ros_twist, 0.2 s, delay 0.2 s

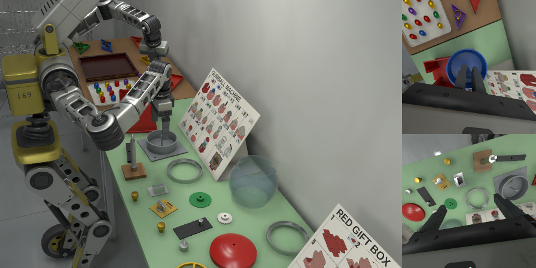R 340 -330 242, 0 0 -100, 0 100 0, 110. L 464 112 262, 18 25 -95, 83 -56 0, 13. Base. Camera -40 -1518 1024, 34 77 -54, 92 -38 5

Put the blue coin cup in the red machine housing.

right_twist: {linear: {x: 0.000, y: 0.000, z: 0.000}, angular: {x: 0.00, y: 0.00, z: 0.00}}
right_gripper: {position: 0.110}
left_twist: {linear: {x: -0.154, y: -0.021, z: -0.052}, angular: {x: 0.09, y: -0.04, z: 0.59}}
left_gripper: {position: 0.000}
cmd_vel: {linear: {x: 0.000, y: 0.000}, angular: {z: 0.00}}
